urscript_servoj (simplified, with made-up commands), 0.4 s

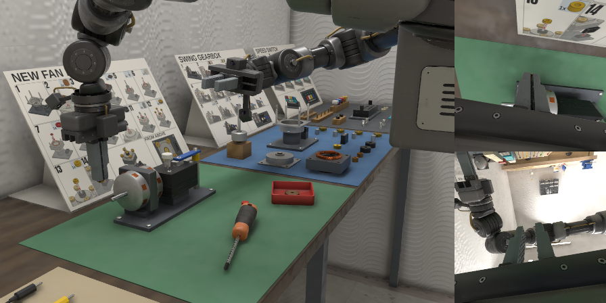R joints 70 47 -88 109 -1 27 63, 497 -46 235, 0 100 0, -99 0 -13, 18. L joints 99 4 -121 58 -67 24 139, 646 125 81, 0 -3 -100, -13 -99 3, 2. Torso joints 749. Base. Camera 57 739 345, 45 -85 -26, -89 -46 -1
right: servoj([1.2165, 0.8131, -1.5435, 1.9077, -0.0199, 0.4764, 1.0992])
right: rq_move(214)
left: servoj([1.7241, 0.0725, -2.1039, 1.0118, -1.1689, 0.4171, 2.4299])
left: rq_move(249)
set_torso([0.749])
set_base([0.000, 0.000, 0.0000])

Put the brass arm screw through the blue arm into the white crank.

right: servoj([1.2175, 0.8125, -1.5452, 1.9076, -0.0196, 0.4755, 1.0993])
left: servoj([1.7074, 0.3902, -1.7958, 1.3977, -1.0336, 0.3710, 2.5518])
left: rq_move(254)
set_base([0.000, 0.000, -0.0001])
